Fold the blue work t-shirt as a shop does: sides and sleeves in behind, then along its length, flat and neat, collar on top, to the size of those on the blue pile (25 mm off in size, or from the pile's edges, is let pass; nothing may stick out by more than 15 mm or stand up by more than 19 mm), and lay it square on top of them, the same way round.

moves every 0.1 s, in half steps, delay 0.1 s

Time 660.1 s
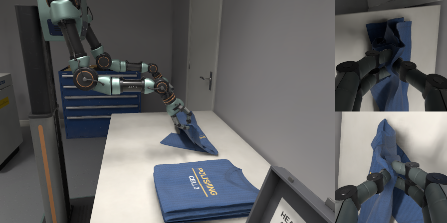C518 R522607522556583509428553455000t500493645i512507646m488507646e411548501 L505607665555583510583445496000t500508645i512495646m488495646e395544638

R466522493500498497500 L468522495502500496500
R465524495500500494500 L465522495502500496500
R466522493500500494500 L468522495500500494500
R465524495500500494500 L469524496499498493500
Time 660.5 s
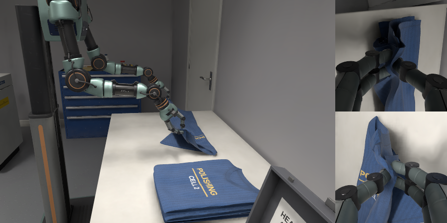C518 R516612521558581510430555455000t500493645i512507646m488507646e406549500 L499612664557581510582443496000t500508645i512495646m488495646e390546637

R468524495502500493500 L468524495499498493500
R468524495502500493500 L469524493499498493500
R466524493502498493500 L469524493499498493500
R466524493502498493500 L469524493499498493500
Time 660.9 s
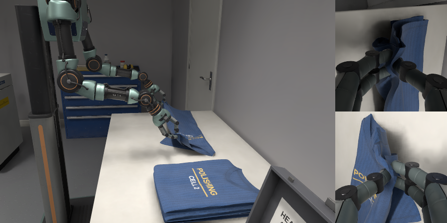C518 R509618519561578510433559455000t500493645i512507646m488507646e398549499 L492617663561578510579439497000t500508645i512495646m488495646e383548637

R470524495500500494500 L472524496500498494500
R473522495500500494500 L475522496499496493500
R475520496502500493500 L476522495497494491500
R477520496500500492500 L479520495495494491500
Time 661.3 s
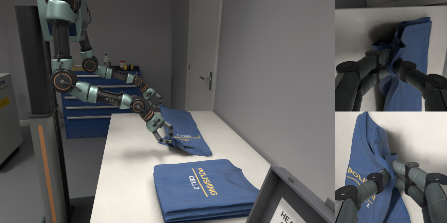C518 R503623518564576511436562455000t500493645i512507646m488507646e393549498 L487623662565575511576435499000t500508645i512495646m488495646e378549636

R477520496502500493500 L479518495495494491500
R479516495502500493500 L479516498495492491500
R479516495502500493500 L480516497493492493500
R480516497502500493500 L483516497493492493500
